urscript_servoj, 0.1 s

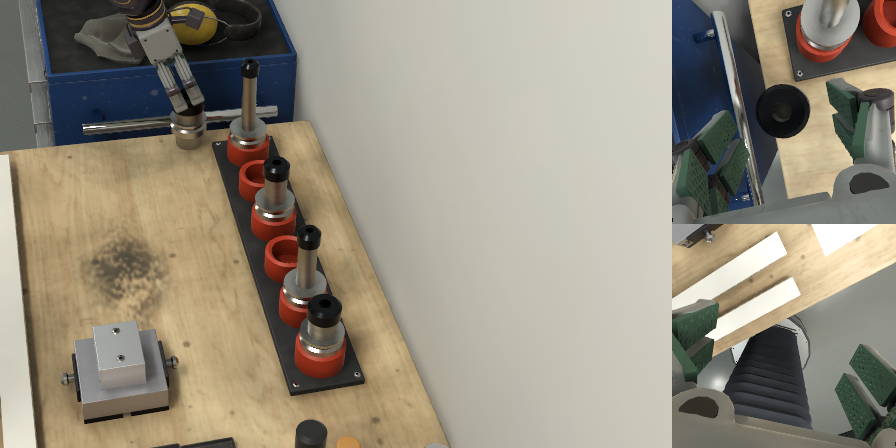R joints 99 17 -84 93 -81 98 -103, 505 50 242, 0 0 -100, 0 -100 0, 112. L joints 36 119 -59 103 95 -52 44, 380 755 127, 22 26 -94, 76 -65 0, 84. Torso joints 384. Camera 1283 -491 1192, -32 68 -66, 87 49 8
servoj([1.7274, 0.3024, -1.4678, 1.6260, -1.4135, 1.7100, -1.7988]) # right
rq_move(0) # right
servoj([0.6302, 2.0791, -1.0236, 1.7948, 1.6569, -0.9110, 0.7684]) # left
rq_move(64) # left
set_torso([0.384])

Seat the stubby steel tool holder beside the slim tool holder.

servoj([0.6127, 2.0373, -1.0399, 1.7590, 1.6358, -0.8831, 0.7701]) # left
